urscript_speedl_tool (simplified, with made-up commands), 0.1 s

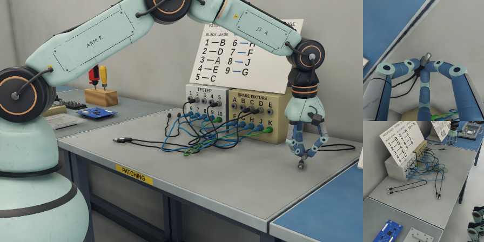R 302 347 945, 5 100 6, -87 2 49, 9, tips 0 -16 146, 8 8 143, -7 8 144. Base. Camera 415, -1 26 97, 100 4 0

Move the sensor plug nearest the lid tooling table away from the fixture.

speedl(in_tool([0.183, 0.066, -0.004, 0.05, 0.04, -0.21]), a=5)
rq_move(255)
set_thumb([0.000, 0.000, 0.000])
set_index([0.000, 0.000, 0.000])
set_middle([0.000, 0.000, 0.000])
set_base([0.000, 0.000, 0.00])
